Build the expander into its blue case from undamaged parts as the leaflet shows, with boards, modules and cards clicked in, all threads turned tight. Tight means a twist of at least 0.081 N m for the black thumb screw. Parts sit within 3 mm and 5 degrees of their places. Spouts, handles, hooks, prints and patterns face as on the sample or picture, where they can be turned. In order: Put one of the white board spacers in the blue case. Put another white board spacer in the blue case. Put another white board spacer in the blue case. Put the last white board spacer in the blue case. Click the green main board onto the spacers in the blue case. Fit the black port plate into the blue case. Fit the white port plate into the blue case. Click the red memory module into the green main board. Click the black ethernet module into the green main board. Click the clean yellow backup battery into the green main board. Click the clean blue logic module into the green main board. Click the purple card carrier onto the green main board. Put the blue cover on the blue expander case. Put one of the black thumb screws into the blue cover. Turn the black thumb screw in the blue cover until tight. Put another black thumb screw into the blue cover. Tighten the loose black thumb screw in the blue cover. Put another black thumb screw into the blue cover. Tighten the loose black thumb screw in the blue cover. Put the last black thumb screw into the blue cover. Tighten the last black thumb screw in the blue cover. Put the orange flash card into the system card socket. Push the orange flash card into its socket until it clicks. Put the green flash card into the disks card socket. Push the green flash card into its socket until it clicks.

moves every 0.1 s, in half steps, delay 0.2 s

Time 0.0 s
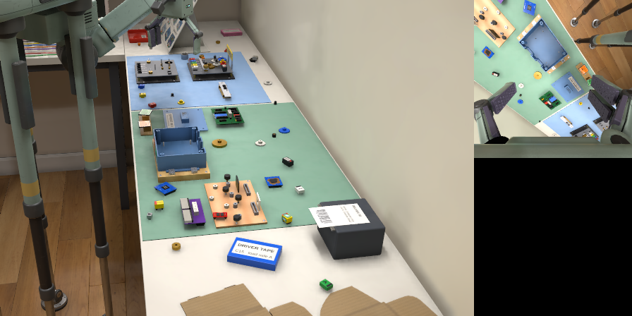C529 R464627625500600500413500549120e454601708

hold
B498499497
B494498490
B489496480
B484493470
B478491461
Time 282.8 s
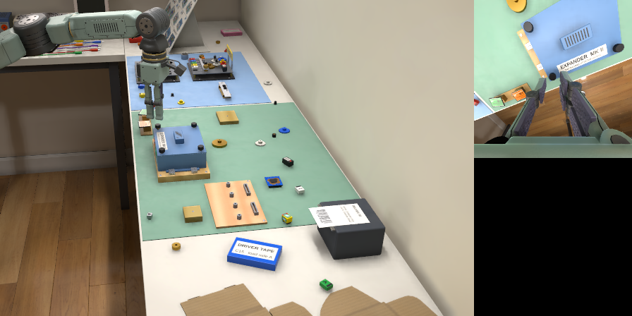C529 R450671624500600500476500403025e365626649

hold
hold
R500500500500478500500
R500500500500454500500
R500500500499434498500
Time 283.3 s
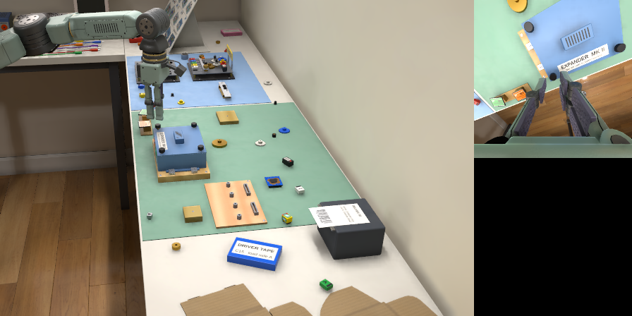C529 R450671624500600501478501403025e365626649

R500502500499418498500
R498502501500408500500
R500502500500406500500
R500502500500406500500
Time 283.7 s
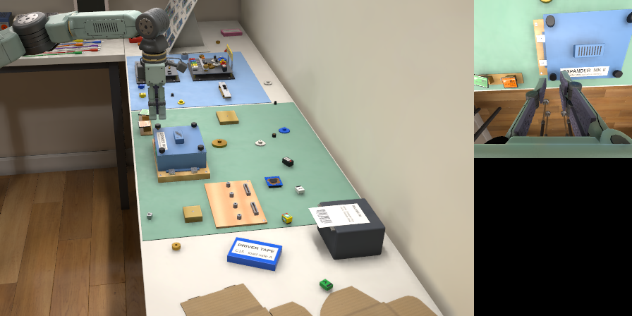C529 R450671624500600500531500405025e364625649

R500500500500408500500
R500500500500406500500
R500502500500404500500
R500502500500406500500
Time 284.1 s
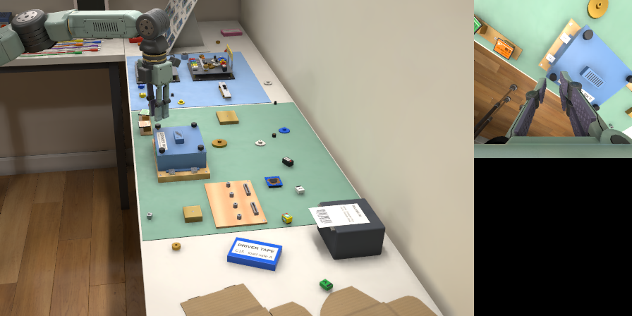C529 R450671624500600500585500447025e364623649

R500502500500408500500
R500500500502408499500
R500502500502406499500e496496501
R500502500499406498500
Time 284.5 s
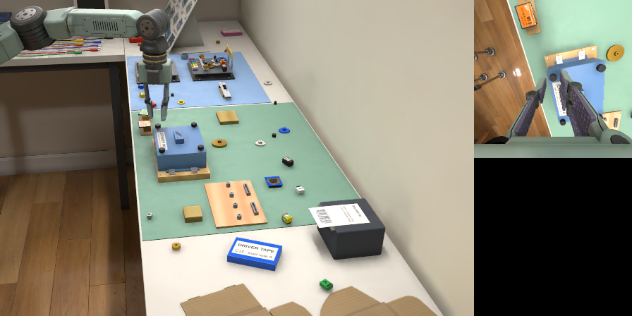C529 R450672625500600500599500515025e364621648

R500502500499410498500
R500500500500426500500
R500500500500446500500
R500500500500468500500
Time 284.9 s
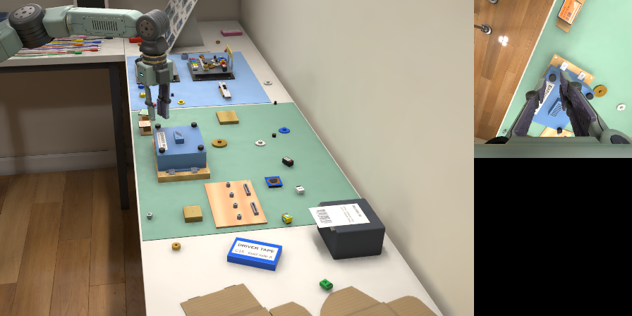C529 R450672624500600500563500578025e363619648

hold
hold
hold
hold
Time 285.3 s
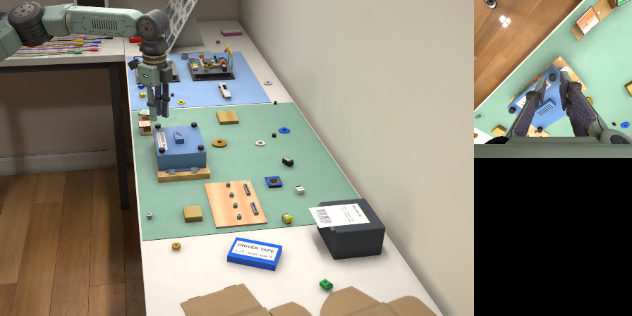C529 R450672624500600500551500586025e363619648

R500518500
R500534500498502501500
R500536500
R500526500
R500514500
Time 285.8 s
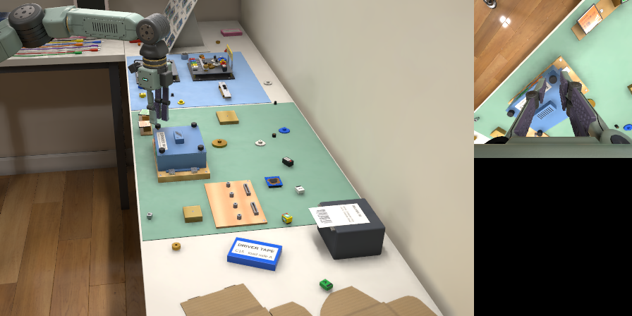C529 R450677624499600500552501585025e363621649

hold
hold
R500500500500500500487
hold
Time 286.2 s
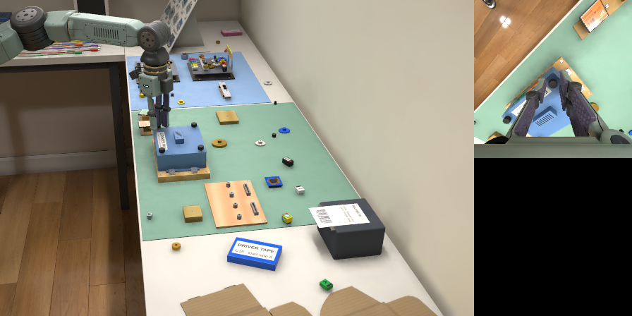C529 R450679624499600500552500585025e363622649

hold
hold
hold
hold
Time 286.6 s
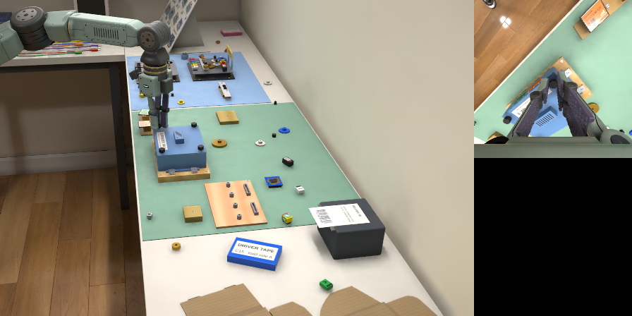C529 R450679624499600500552501585014e363622649

R500498500500500500496
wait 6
R501498502
hold
hold
R501498502500546500490
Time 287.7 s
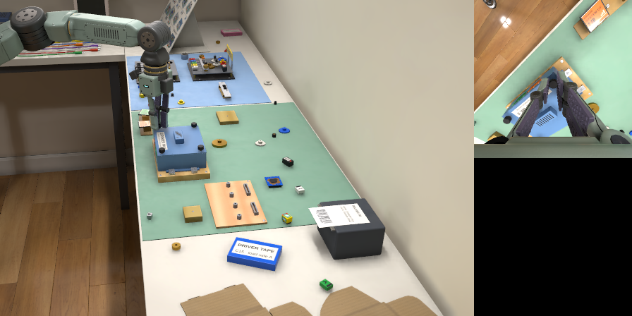C529 R450679624499600500552501585014e364622649

R501500502500592500500
R501500502499610498500
R501500502499612498500
R501500502500614500500
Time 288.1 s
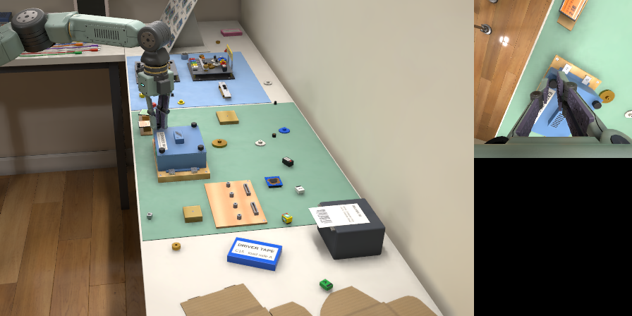C529 R450679624499600500588501547014e364624650

R502500503500614500500
R502500503500614500500
R502500503500612500500
R502500503499614498500
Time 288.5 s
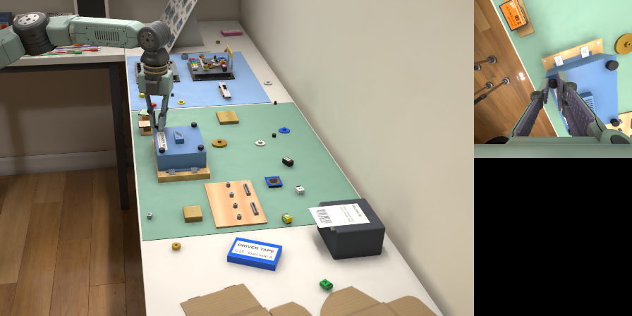C529 R450679624499600500594501466013e364626650

R502500503500612500500
R502500503500614500500
R502500503500612500500
R502500503500610500500
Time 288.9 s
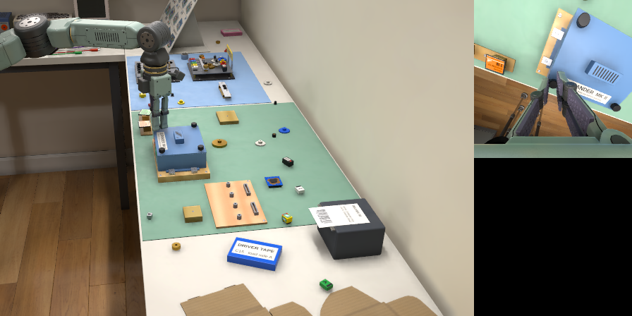C529 R450680625500600500536501407013e365629651

R502500503500610500500
R502500503500614500500
R504500502500610500500
R504500502500614500500
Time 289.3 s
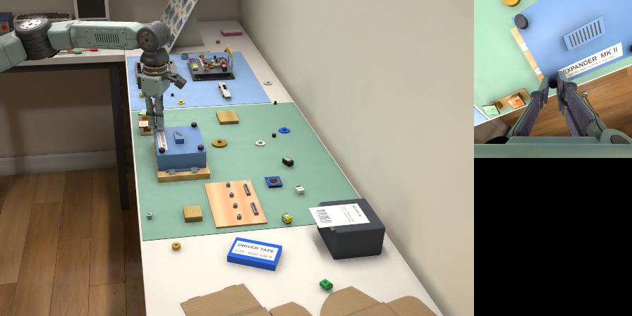C529 R450680625500600501456501410013e365630651

R504500502500614500500
R504500502500612500500
R504500502500612500500
R504500502500612500500
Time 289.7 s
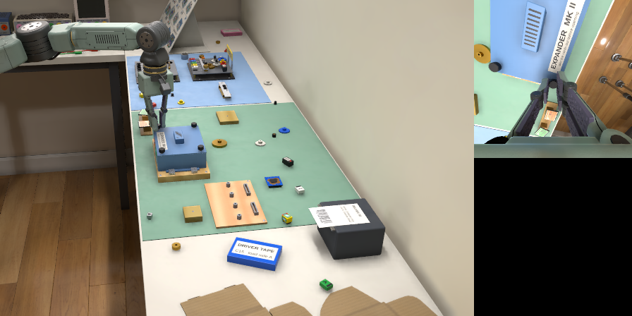C529 R450680624500600500404500473013e365632652

R503500500500610500500
R503500500500610500500
R503500500500614500500
R501500502500614500500
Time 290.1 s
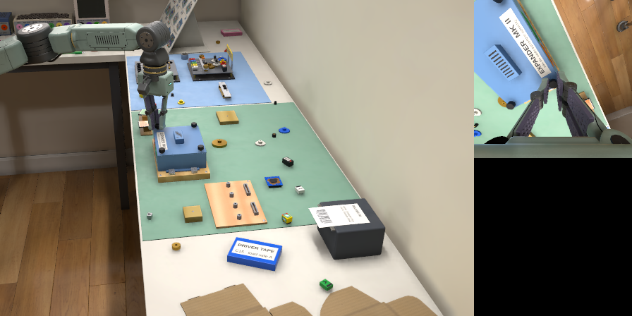C529 R450680624500600500415500553013e365633652

R501500502500612500500
R501500502500614500500
R501500502500606500500
R501500502500566500500
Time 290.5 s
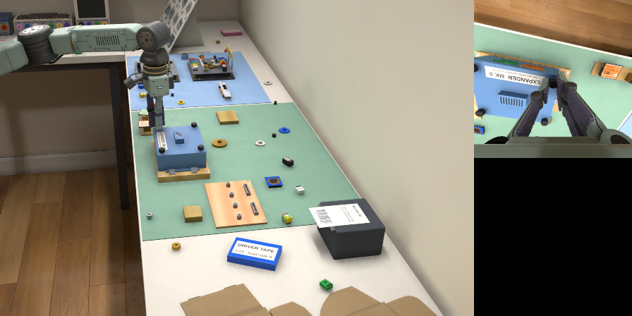C529 R450680624500600499493501600013e365635652

hold
hold
hold
R503500500500496500510
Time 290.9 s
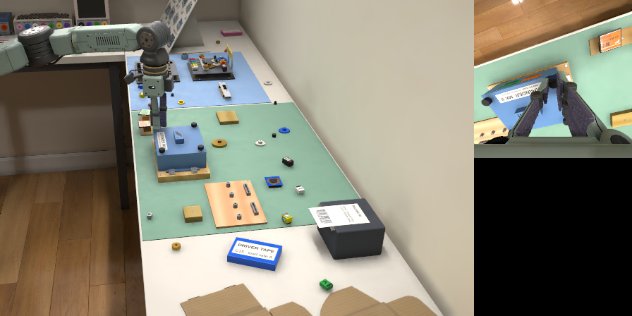C529 R450680624500600499512501599013e365635652

R503500500500486500509
R503500500500450500500
R500500500500412500500
R500500500500392500500
R501500502500388500500
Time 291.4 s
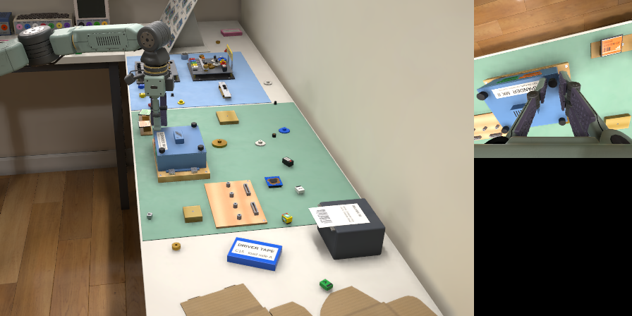C529 R450680624500600500486500599023e366634652

R501500502500390500500e500502500
R500500500500390500500
R500500500500388500500
R501500502500390500500
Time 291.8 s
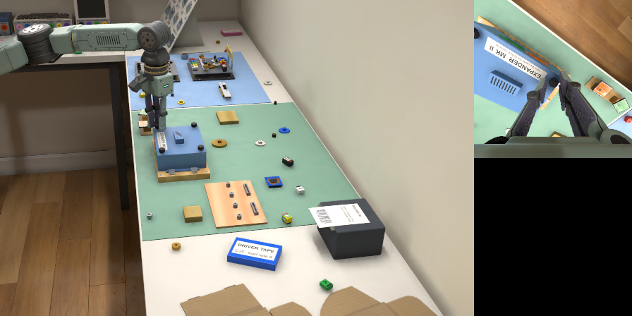C529 R450680625500600500417500556023e366634652

R501500502500390500500
R498500501500390500500
R498500501500390500500
R500500500502390499500
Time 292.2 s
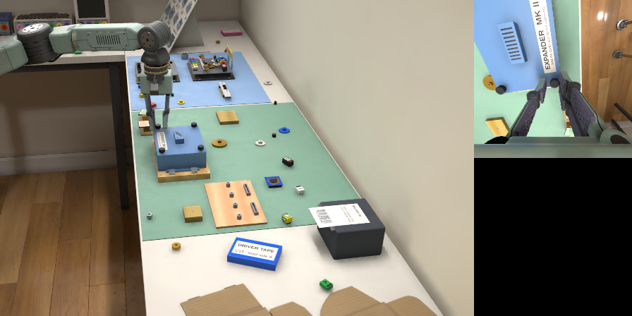C529 R451680625500600500403500476023e365632651

R500500500502390499500
R500500500500392500500
R498500501499390498500
R498500501500388500500
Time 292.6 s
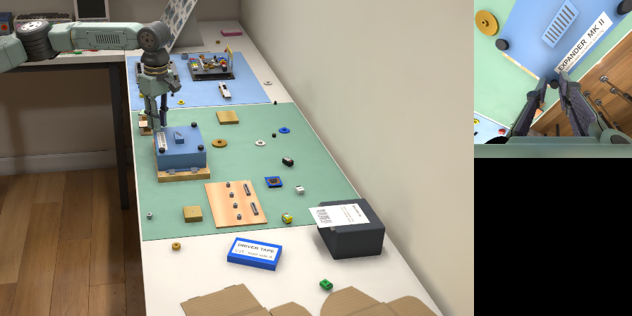C529 R450680625500600501452501412023e365631651

R498500501500390500500
R499500498500390500500
R499500498500392500500
R500500500500388500500
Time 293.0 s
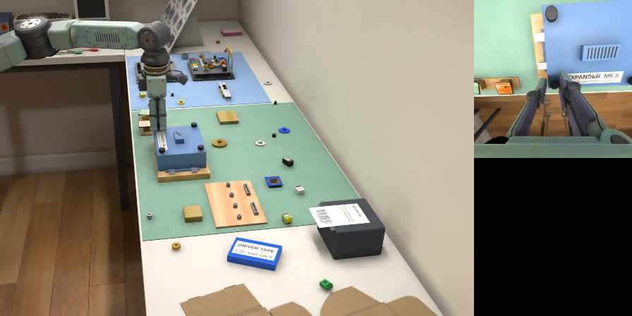C529 R450680625500600501533501406023e364629651

R500500500500388500500
R500498500500392500500
R499500498500390500500
R499500498500388500500
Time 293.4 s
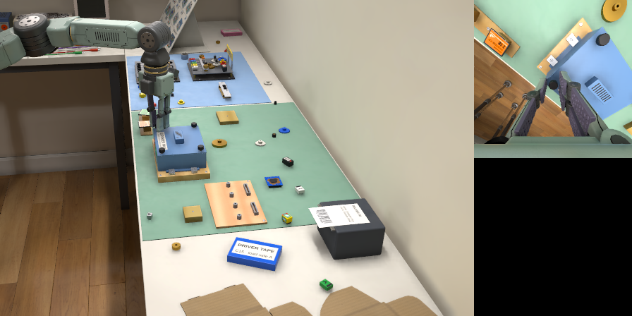C529 R450680625499600500596501470023e364626650

R500500500500388500500
R502498499502388499500e499494498
R500500497500390500500
R499502498500396500486
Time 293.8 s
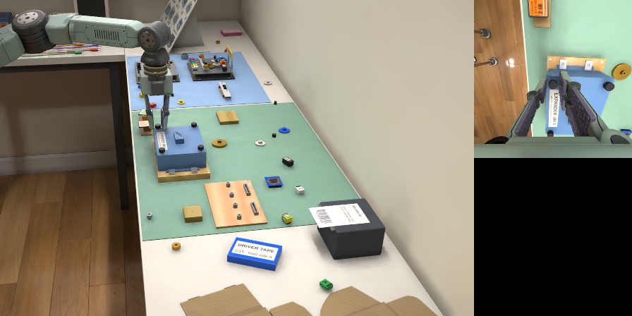C529 R450679625500600500586500550023e364624650

R500500500500442500500
R500498500500490500500
R500500500500548500500
R501500502500590500500
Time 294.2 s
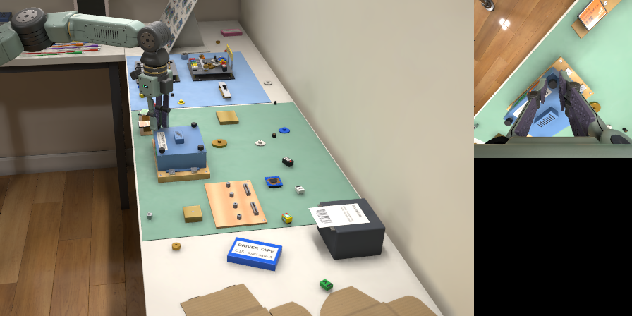C529 R450680624499600500554501584016e364623649

R501500502500608500500
R500500503500610500500
R501500504500610500500
R501500504500612500500
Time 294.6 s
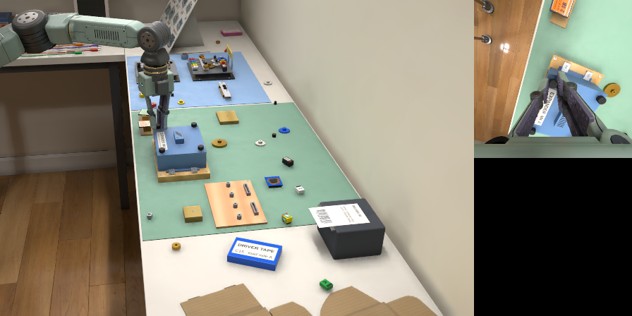C529 R450680624499600500594501535014e364625650

R502500503500612500500
R502500503500612500500
R502500503500612500500
R502500503500612500500
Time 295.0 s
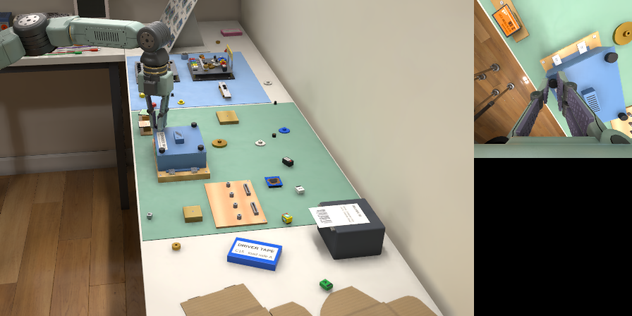C529 R450680624499600500589501454014e364628651

R502500503500608500500
R502500503500608500500
R502500503500612500500
R504500502500612500500
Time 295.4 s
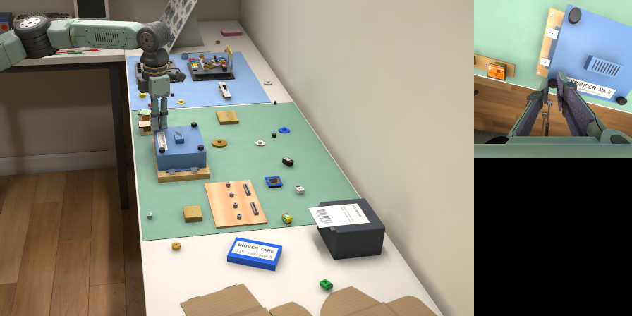C529 R450680625500600501525501403014e365630651

R504500502500608500500
R504500502500610500500
R504500502499612498500
R504500502499610498500
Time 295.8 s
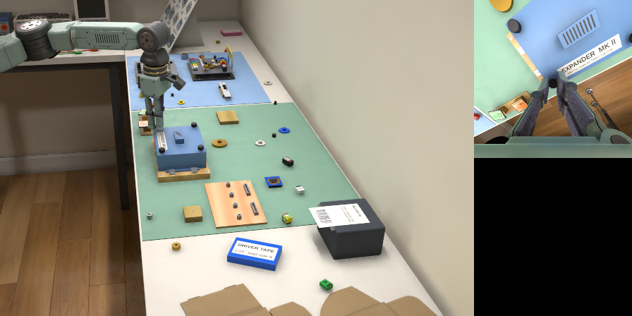C529 R450680625500600501445500416014e365631651

R504500502500612500500
R503500500500610500500
R503500500500610500500
R503500500500608500500
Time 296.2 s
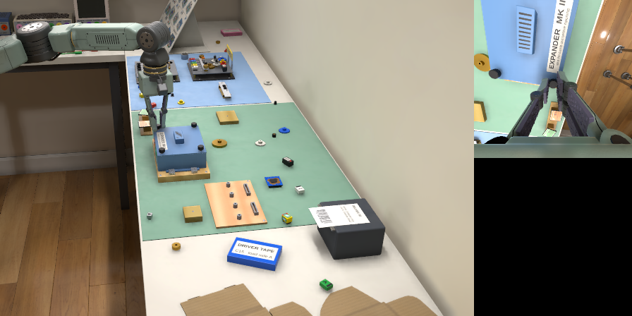C529 R450680624500600500401500485014e365633652

R503500500500610500500
R503500500500610500500
R501500502500610500500
R501500502500612500500
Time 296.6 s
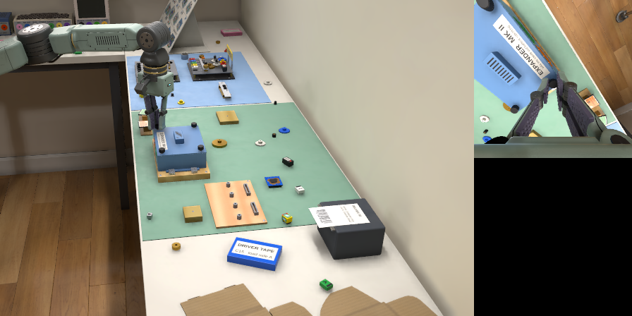C529 R450680624500600500422500563014e365634652

R501500502500610500500
R501500502500604500500
R501500502500562500500
R501500502500522500500
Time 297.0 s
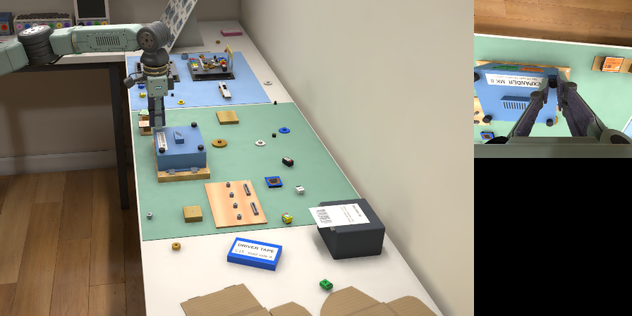C529 R450680624500600500494500600014e366635652

hold
hold
R501500502500494500510
R501500502500484500508
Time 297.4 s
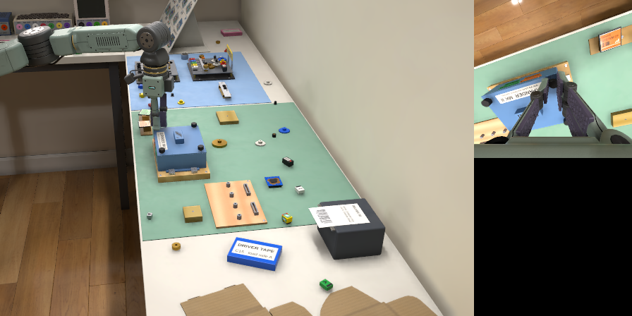C529 R450680624500600500513500599014e366635652

R501500502500448500500
R502500499500410500500
R502500499500392500500
R500500500500390500500
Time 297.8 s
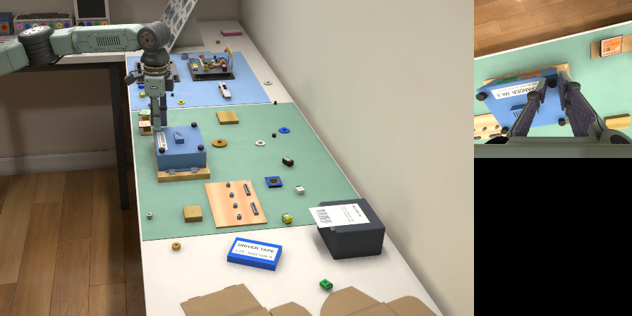C529 R450680625500600500475500597022e366635652

R501500502500388500500
R501500502500390500500e498502501
R500500500500390500500
R500500500500390500500
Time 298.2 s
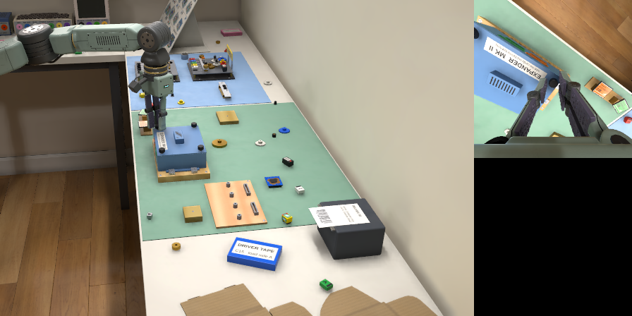C529 R451680625500600500417500556022e366634652

R500498500502388499500
R498500501502390499500
R498502501500388500500
R501500502499390498500
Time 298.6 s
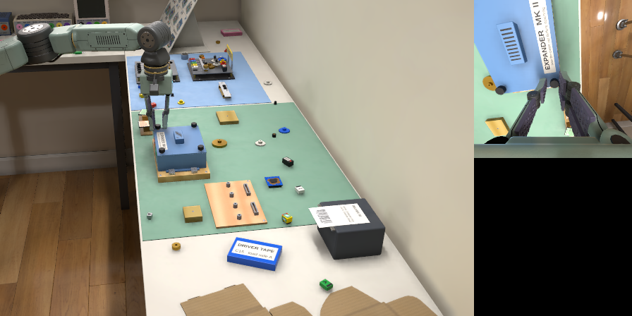C529 R450680625500600500403500476022e365633652

R501498502499390498500
R498500501500388500500
R498500501500388500500
R499500498500390500500
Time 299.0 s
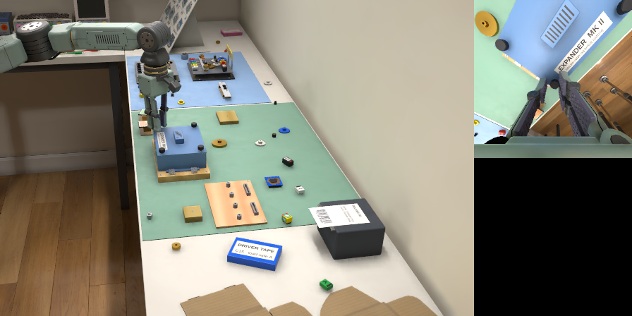C529 R450680625501600500453500412022e365631652

R499500498500388500500
R500500500500390500500
R500500500500390500500
R500500500500390500500
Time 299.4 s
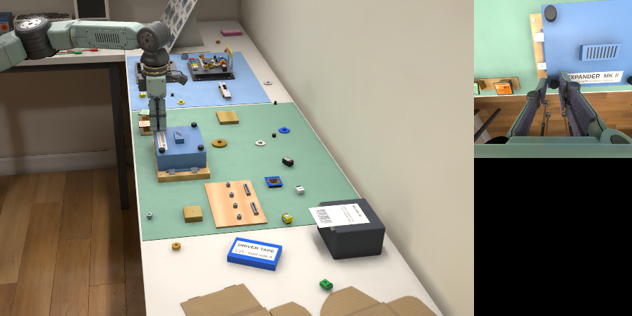C529 R450680625500600500543501410022e365629651

R499500498500388500500
R499500498500390500500
R500500500500390500500
R500500500500388500500
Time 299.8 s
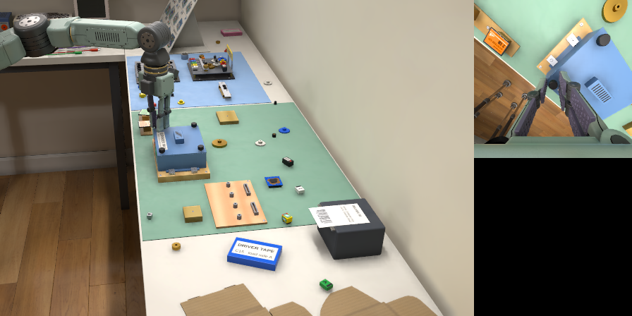C529 R450680625499600500596501471022e364627651

R500500500500390500500
R499500498500390500500e499494498
R502498499500388500500
R502500499500396500487
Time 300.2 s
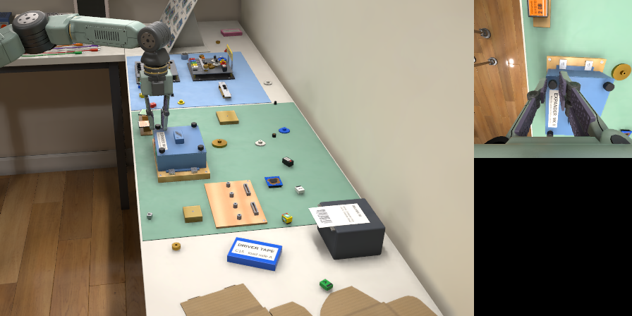C529 R450680625499600500591501542022e364624650

R500500500500440500500
R500500500500492500500
R501500502500548500500
R500500503500590500500
